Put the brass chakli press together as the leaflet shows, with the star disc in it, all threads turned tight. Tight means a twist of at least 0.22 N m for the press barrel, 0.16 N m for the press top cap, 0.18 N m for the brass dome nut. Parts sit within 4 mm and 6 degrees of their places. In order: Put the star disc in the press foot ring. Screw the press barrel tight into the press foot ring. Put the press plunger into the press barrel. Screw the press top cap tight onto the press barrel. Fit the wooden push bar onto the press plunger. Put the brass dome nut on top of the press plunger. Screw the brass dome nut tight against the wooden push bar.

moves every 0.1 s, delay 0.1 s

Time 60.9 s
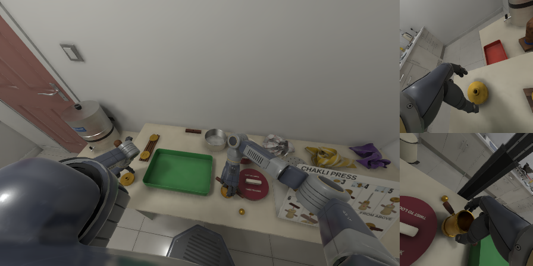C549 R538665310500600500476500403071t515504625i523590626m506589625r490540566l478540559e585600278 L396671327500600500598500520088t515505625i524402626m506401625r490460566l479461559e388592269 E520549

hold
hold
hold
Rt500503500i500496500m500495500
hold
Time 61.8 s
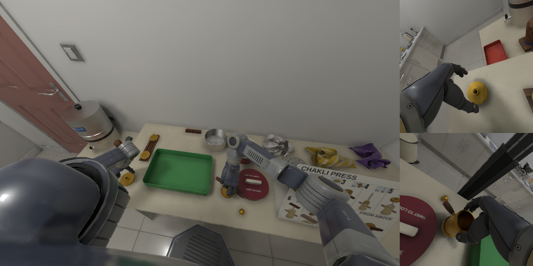C549 R538666310500600500476500403060t515508625i523584626m506582625r490540566l478540559e585600278 L396671327500600500598500520088t515505625i524402626m506401625r490460566l479461559e388592269 E520549

Ri500496500m501500500
Rt500499500i500501500m500499500
Rt501513499i500495499m500493498r500500499l501500499
Rt502529495i499486498m500485496r500500497l501500498
Rt503543488i498478496m500478493l501500497
Rt503541489r500500497
R501500498500502500500t504543488i498477496m499475493r500500497l500500498
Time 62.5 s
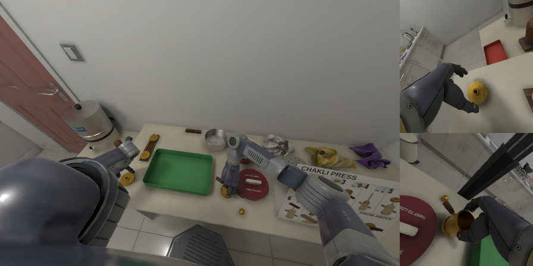C549 R538666310500600500476500403054t515512624i524581625m506581625r490540563l479540557e585600278 L396671327500600500598500520088t515505625i524402626m506401625r490460566l479461559e388592269 E520549

R501501498500509500500r500500497l500500498
R501502499501521500500r500500497l500500498
R501503499501535500500
R501503499500545500500m500477493r500501497l500501498e521518467
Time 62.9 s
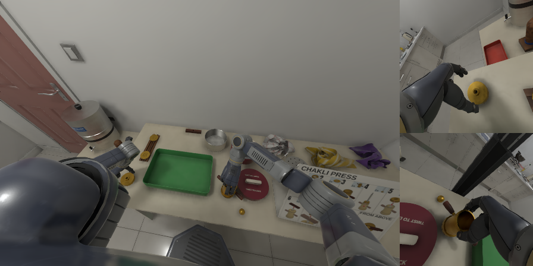C549 R538666310500600500455500411053t515511625i524580625m505580625r490540560l479540554e588602276 L396671327500600500598500520088t515505625i524402626m506401625r490460566l479461559e388592270 E520549

R501503500500549500500
R501503500500550500500
R502503500500550500500t504543487r500501499l500501498e511525450
R502503500500550500500
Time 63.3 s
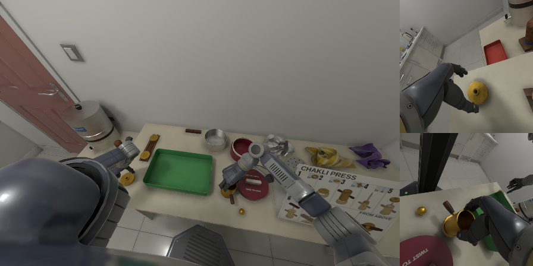C549 R538666310500600500407500464053t515512625i524580625m506580625r490541557l478541553e595611259 L396671327500600500598500520088t515505625i524402626m506401625r490460566l479461559e388592270 E520549

R502503500500550500500
R502503500500550499500m500476493r499501499
R502503500500550499500e475526449
R502503500500549499500
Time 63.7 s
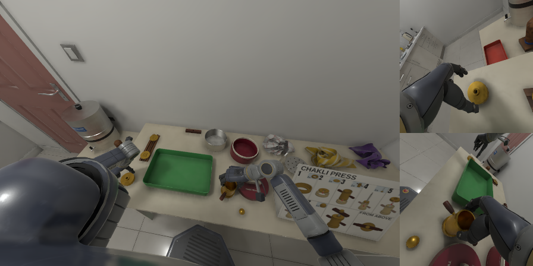C549 R538666311500600499407500537053t515512624i524580625m506580625r490542556l478542551e593623237 L396671328500600500598500520088t515505625i524402626m506401625r490460566l479461559e388592270 E520549

R502503500500548499500
R502503500500548499500e452517463
R502502501500547499500
R502502501500542499500
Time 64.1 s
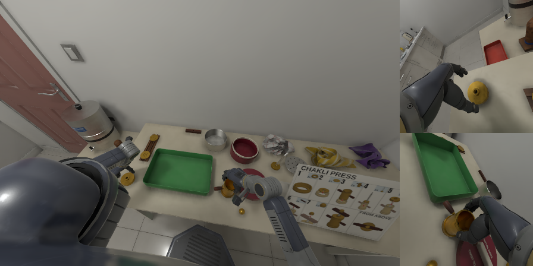C549 R538666311500600499454500589053t516511624i524580625m506580625r490542556l478542551e575632218 L396671328500600500598500520088t515505625i524402626m506401625r490460566l479461559e388592270 E520549

R502501501501526500500
hold
hold
hold
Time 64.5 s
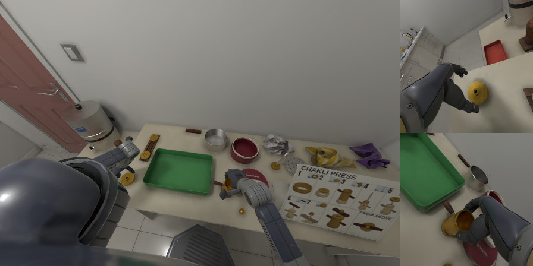C549 R538666311499600500484500599053t516510624i524579625m506579625r490542556l478542551e572632215 L396671328500600500598500520088t515505625i524402626m506401625r490460566l479461559e388592270 E520549

R501500499500500499500t501532493i498485497m500484496r500501500
R501498499500499499500t500510499i499496499m500495499
R500498498500492500500t500499500i500501500m500501500r500499500
R498498497500484500500t500498500i500502500m500502500r500499500e502499500
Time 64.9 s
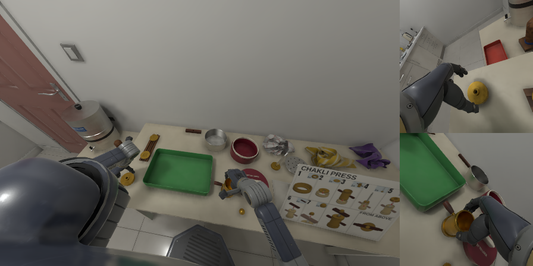C549 R538666311500600500482500598056t516509624i524580625m506580625r490543556l478542551e571633215 L396671328500600500598500520088t515505625i524402626m506401625r490460566l479461559e388592270 E520549

R498499496500474500500t500497500i500503500m500503500
R499500497500466500500t500496500i500504500m500504500
R501501497500462500500t499493500i500509500m500510500r500500502l500499501
R501500498500460500500t499496500i500507500r500499506l501498505
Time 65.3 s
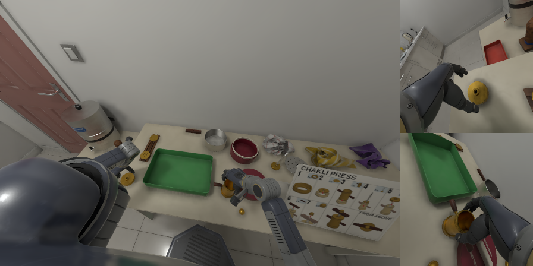C549 R538666311500600500443501582064t516505624i524585625m506584625r490541556l478541551e573632217 L396671328500600500598500520088t515505625i524402626m506401625r490460566l479461559e388592270 E520549

R501500499500459500500t499499500i500503500m500503500r500499505l500499504
R501499500500456501500t499502500
R501499500500453501500r500500502l501499503
R500498499500452501500r500500502
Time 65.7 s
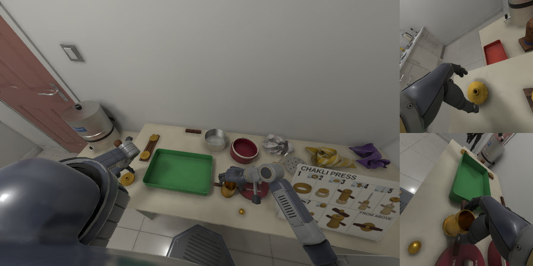C549 R538666311501600500405501531072t515503624i524590625m506590625r490540562l478540555e588626232 L396671328500600500598500520088t515505625i524402626m506401625r490460566l479461559e387592270 E520549

R499499498500451501500t500501500r500500502l501499503
R499499499500451501500r500500502
R500499499500451501500r500500502
R501500499500451501500r500500502l500500501e489474548
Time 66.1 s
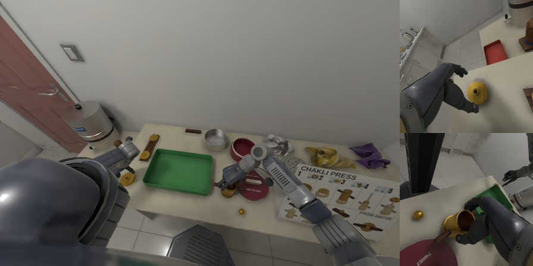C549 R537666311500600500409500458070t515504624i524589625m506590625r490540565l479539559e594615255 L396671327500600500598500520088t515505625i524402626m506401625r490460566l479461559e388592270 E520549

R501500499500452500500
R501500499501452500500
R500500498500455500500e478480531
R501499498500472500500
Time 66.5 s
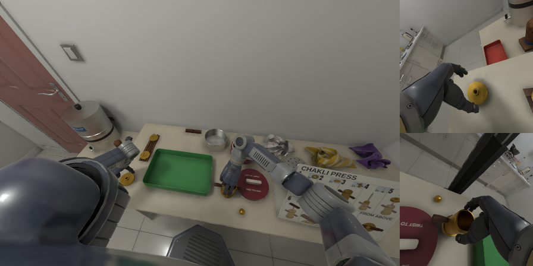C549 R537666310500600500460500408070t515504624i524589625m506589625r490540566l478539559e588604273 L396671327500600500598500520088t515505625i524402626m506401625r490460566l479461559e388592269 E520549

R501499499500490500500
hold
hold
hold
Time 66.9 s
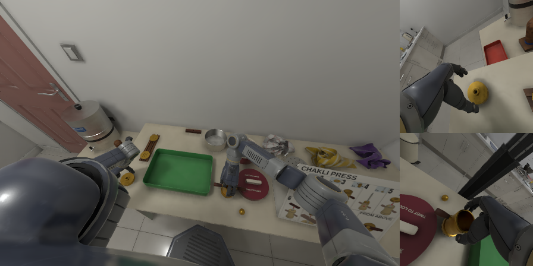C549 R538666310500600500476500403070t515504624i524589625m506589625r490540566l478539559e584601278 L396671327500600500598500520088t515505625i524402626m506401625r490460566l479461559e388592269 E520549

hold
Rt500505500i500495500m500495500
hold
Rt500505500i500495500m500495500
Rt500505500i500495500m500495500
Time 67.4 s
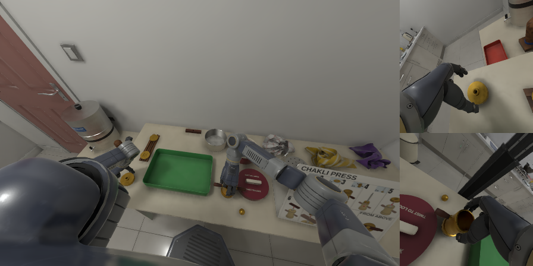C549 R538666310500600500476500403063t515507624i524586625m506586625r490540566l478539559e584601278 L396671327500600500598500520088t515505625i524402626m506401625r490460566l479461559e388592269 E520549

Rt500505500i500495500m500495500
Rt500499500i500495500m500498500
Rt501515499i499493500m500493499r500500499l500501499
Rt502532494i498486498m500486496r500500497l501501498
Rt504544488i498479496m500480494l501501497
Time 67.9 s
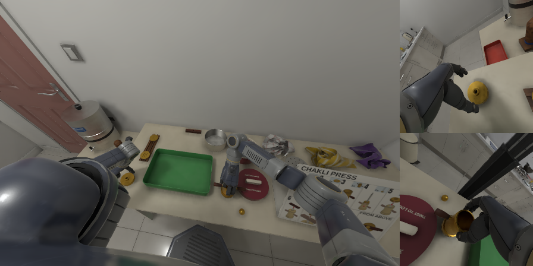C549 R538666310500600500476500403056t515510624i524581626m506581626r490540566l478539559e584601278 L396671327500600500598500520088t515505625i524402626m506401625r490460566l479461559e388592269 E520549

Rr500500497
R501500498500504500500t503544487i498477496m500478494r500500497l501500498
R501502498500511500500r500500497l500500498
R501503498500523500500r500500497l500500498
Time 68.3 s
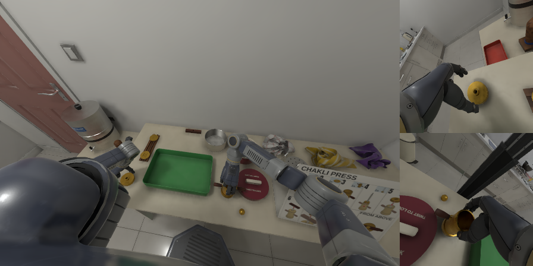C549 R538666310500600500471500404054t514512624i525581625m506581625r490540562l479540556e585601278 L396671327500600500598500520088t515505625i524402626m506401625r490460566l479461559e388592269 E520549

R501503499501537500500
R501503499501545500500t506544487r500501497l500501498e521519466
R501503499500548500500
R501504500500549500500
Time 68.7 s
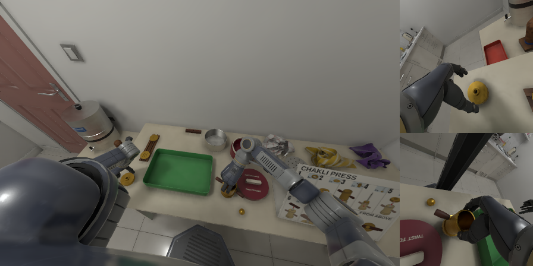C549 R538666311501600500425501434053t513512624i525581625m506581625r490541558l478540553e591607268 L396671327500600500598500520088t515505625i524402626m506401625r490460566l479461559e388592270 E520549

R501504500500549500500r500501498l500501498e508525451
R501504500500548500500e502525449
R501505500500548500500e493526448
R502505500500548500500r499501499
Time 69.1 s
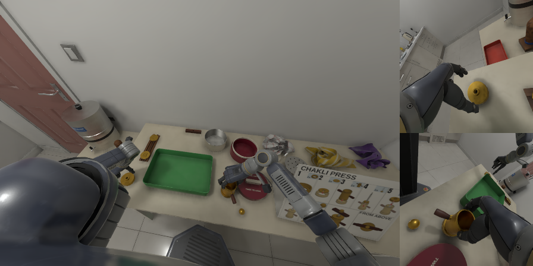C549 R538667311500600500400500500053t514512624i525581625m506581625r490542556l478542551e595618248 L396671328500600500598500520088t515505625i524402626m506401625r490460566l479461559e388592270 E520549

R502505500500548499500
R501506500500547499500
R502506500500546499500e451522457
R502505501500541500500e464513468
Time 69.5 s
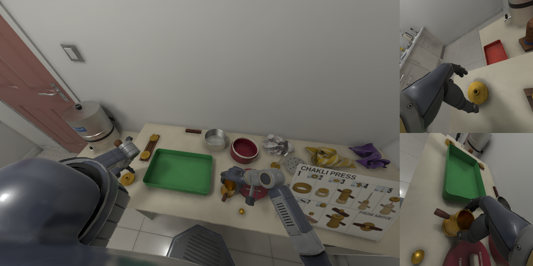C549 R538667311500600500424500565053t515512624i525581625m506581625r489542556l478542551e583629227 L396671328500600500598500520088t515505625i524402626m506401625r490460566l479461559e388592271 E520549

R501507502500531500500e481505480
R502509501500523499500t509544487r500501500e491501487
R502510500500520499500e496500491
R502511499499520500500e499500493
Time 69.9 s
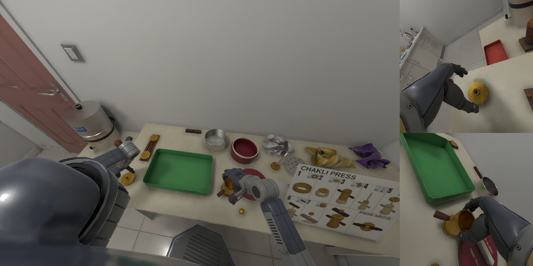C549 R538667312500600501459499591053t511513624i526580625m507581625r490543556l478542551e573632217 L396671328500600500598500520088t515505625i524402626m506401625r490460566l479461559e388592271 E520549

R502511499499520500500t508543487e498501495
R503510499499518499500
hold
hold
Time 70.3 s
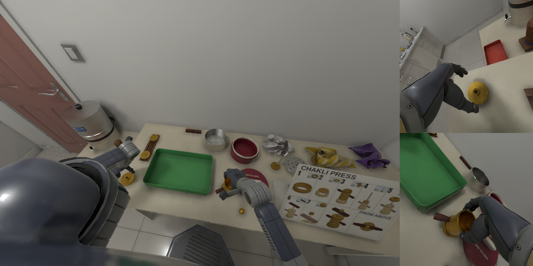C549 R538667313500600502482498598053t507513624i526579625m507582625r490543556l478542551e571633215 L396671328500600500598500520088t515505625i524402626m506401625r490460566l479461559e388592271 E520549

R504510498498502500500
hold
hold
R504511498498508499500
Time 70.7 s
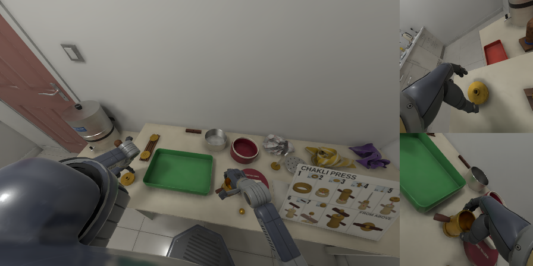C549 R538667312499600502483498599053t507513624i526579625m507582625r490543556l478542551e571633215 L397671328500600500598500520088t515505625i524402626m506401625r490460566l479461559e388592270 E520549

R504511498498514499500
R504511497498517499500
R503511497498517500500e500500503
R503511497498517500500
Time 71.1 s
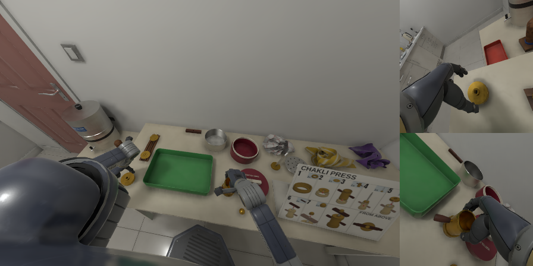C549 R538667312500600502502498600052t505513623i526579625m507582625r490543556l478542551e570633215 L397671328500600500598500520088t515505625i524402626m506401625r490460566l479461559e388592270 E520549

R503511497498517499500
R503511497498511499500
hold
hold
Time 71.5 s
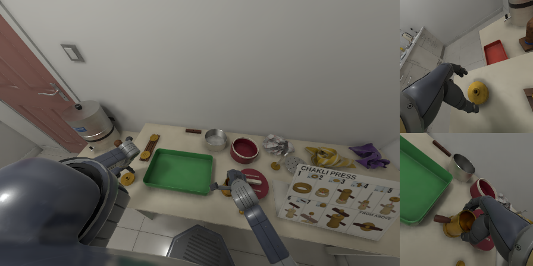C549 R538667312500600502519498598052t504513623i526579625m507582625r490543556l478542551e568633216 L397671328500600500598500520088t515505625i524402626m506401625r490460566l479461559e388592270 E520549

R503507497t510533493i497484497m499482496
R502503497t503511499i499495499m500494499
R502501498t499499500i500501500m500501500
R502499498498501500500t499498500i500502500m500502500
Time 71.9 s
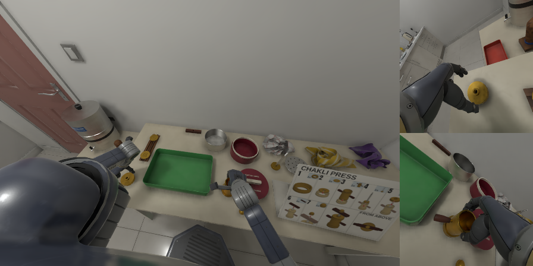C549 R538667312500600501519499598054t504512623i526580625m507583625r490543556l478542551e568633216 L396671328500600500598500520088t515505625i524402626m506401625r490460566l479461559e388592270 E520549

Rt500497500i500503500m500503500
R501499498t500497499i500503500m500503500
R500499498t505489500i498511500m499511500r500498503l500498504
Rt508491501i498512500m499509500r500499503l500499503
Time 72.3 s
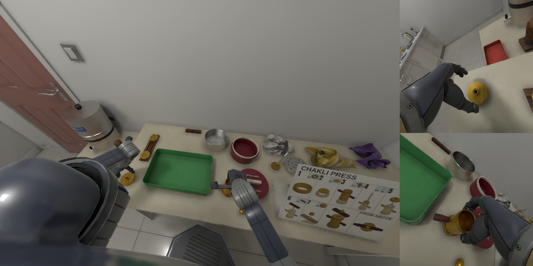C549 R539667311500600499520500598062t504508623i526584625m507587625r490543556l478542551e567634216 L396671327500600500598500520088t515505625i524402626m506401625r490460566l479461559e388592270 E520549

Rt508494501i498506500m499504500r500498506l501498505
Rt505499501m500498500l501500503
Rt503501500i499498500r500500502l500500503
Rt502501500r500500502l500500502e511498504
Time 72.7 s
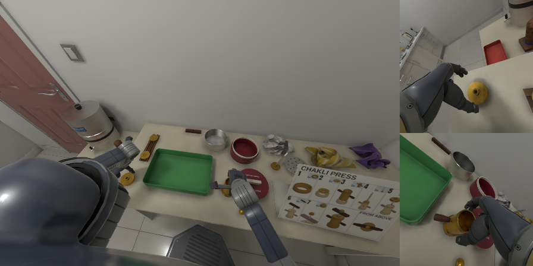C549 R538667311500600499520501598077t513501624i524593625m507593625r490541562l478540556e566634216 L396671327500600500598500520088t515505625i524402626m506401625r490460566l479461559e388592270 E520549

Rr500500502e519497508
R501500499l501500501e522496510
Rr500500502l501500501e524494512
Re528492516
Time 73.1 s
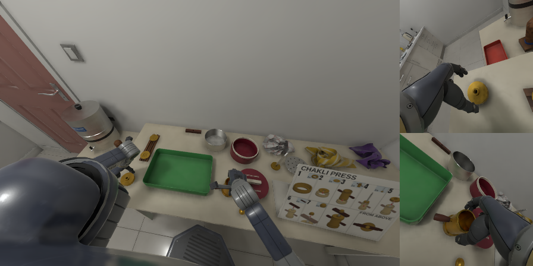C549 R538667311500600499520500598075t515502624i524592625m507592625r490541564l478540558e573633219 L396671327500600500598500520088t515505625i524402626m506401625r490460566l479461559e388592270 E520549

Rl500500501e531489519
Re531486522
Re531483524
Re530481526
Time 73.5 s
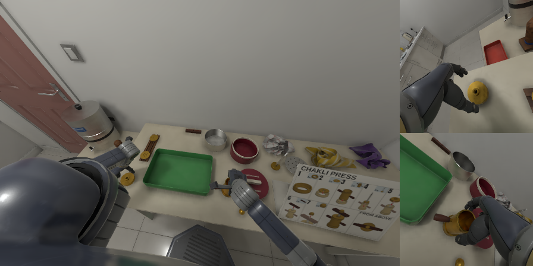C549 R538667311500600500520500598075t515502624i524592625m507592625r490541565l478540559e586628228 L396671327500600500598500520088t515505625i524402626m506401625r490460566l479461559e388592270 E520549

Re528479528
Rr500499501e525476529
Re522474530
Re519473531
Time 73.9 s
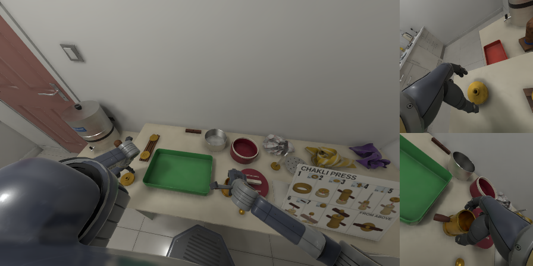C549 R538667311500600500520500598075t515502624i524592625m507592625r490540566l478540559e598619240 L396671327500600500598500520088t515505625i524402626m506401625r490460566l479461559e388592270 E520549

Re513479524
hold
hold
R501487498
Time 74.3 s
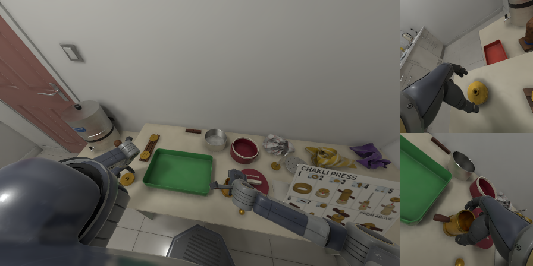C549 R538666311500600500520500598075t515502624i524592625m507592625r490540566l478540559e603610249 L396671327500600500598500520088t515505625i524402626m506401625r490460566l479461559e388592270 E520549

R503473499500502500500
R511465504500506500500e505492505
R521465509500510500500e507490505
R533474514500514500500
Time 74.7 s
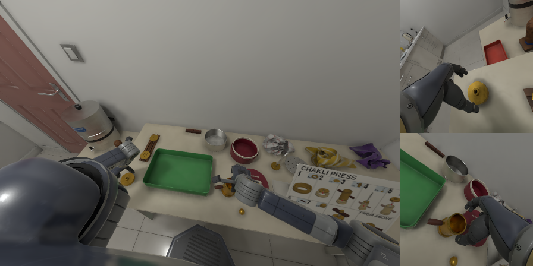C549 R541655313500600500526500597075t515502624i524592625m507592625r490540566l478540559e604608250 L396671327500600500598500520088t515505625i524402626m506401625r490460566l479461559e388592270 E520549

R541485517500516500500
R544491518500517500500
R544492518500518500500e505495497
R544492518500518500500e505494501
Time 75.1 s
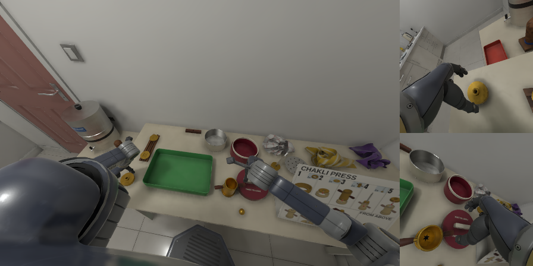C549 R559648320499600499549501587075t515502624i524592625m507592625r490540566l478540559e607606248 L396671327500600500598500520088t515505625i524402626m506401625r490460566l479461559e387592270 E520549

R544492518501518499500e504495502
R543492518501518499500e502495504
R543491518500518500500e502493507
R543492518500518500500e502492509
